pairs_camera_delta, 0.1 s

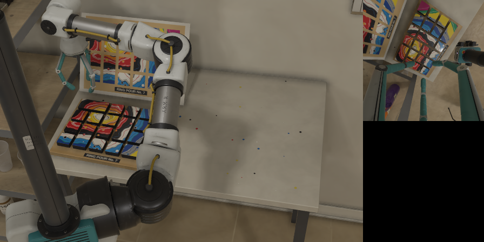R -315 -117 1725, 6 71 70, -28 69 -67, 57, tips 0 -35 199, 30 17 200, -30 17 200. Base. Camera 1356, -6 -71 -70

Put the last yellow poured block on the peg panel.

position x=+0 y=-7 z=-16 rotation rx=-0.3 ry=+0.1 rz=-0.1 grip=-1 thumb thumb_x=+0 thumb_y=+0 thumb_z=+0 index index_x=+0 index_y=+0 index_z=+0 middle middle_x=+0 middle_y=+0 middle_z=+0 | base forward=+0 left=+0 turn_left=+0.0
